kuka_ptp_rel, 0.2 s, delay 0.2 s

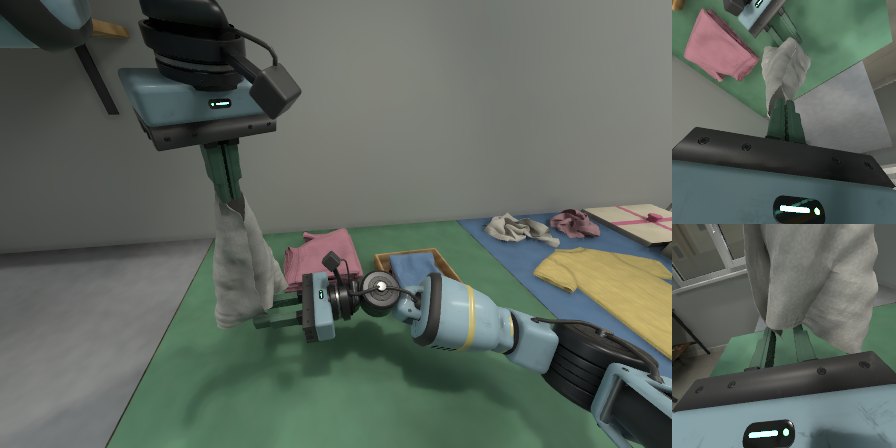R joints 89 28 -74 101 -50 26 -68, 473 96 149, -3 100 -9, 100 3 0, 25. L joints 164 21 -98 90 115 -101 105, 487 99 382, 20 16 -97, -62 79 0, 2. Torso joints 343. Base. Head -6 34. Camera 223 -9 502, 82 -8 -56, -10 -100 0

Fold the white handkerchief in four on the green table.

R: PTP_REL {A1 0.25, A2 0.00, A3 -0.51, A4 0.20, A5 0.31, A6 -0.49, A7 -0.18}
R: GRIP(16.0)
L: GRIP(0.0)
